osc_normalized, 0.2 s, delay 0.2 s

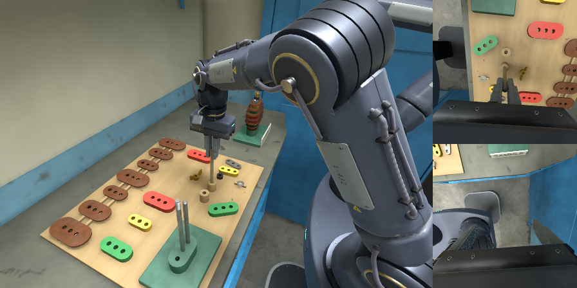R 199 -321 288, 0 0 -100, 0 -100 0, 110. L 472 36 153, 0 0 -100, 100 -1 0, 9. Base. Camera 250 502 534, 34 -76 -56, -91 -42 2

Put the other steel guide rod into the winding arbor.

[0.000, 0.000, 0.000, 0.000, 0.000, 0.000, -1.00, 0.004, 0.000, 0.197, 0.000, 0.000, 0.000, 0.99, 0.000, 0.000, 0.000]
